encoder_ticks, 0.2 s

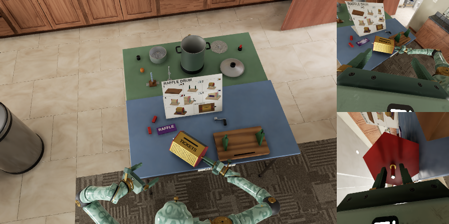R joints 69 75 -87 107 41 35 -82, 568 -260 77, 69 72 0, 0 0 -100, 36. L joints 112 42 -32 127 -116 103 14, 420 90 443, 50 -72 -48, -77 -63 14, 110. Torso joints 173. Base. Camera 12 -10 1758, 49 -3 -87, -13 -99 -4
2832,2905,1061,3264,2512,2446,1114,36,3328,2522,1687,3498,733,3224,2211,110,173,0,0,2048

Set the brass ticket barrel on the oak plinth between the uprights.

2832,2897,1065,3262,2520,2435,1112,36,3328,2522,1687,3498,733,3224,2211,110,173,0,0,2048
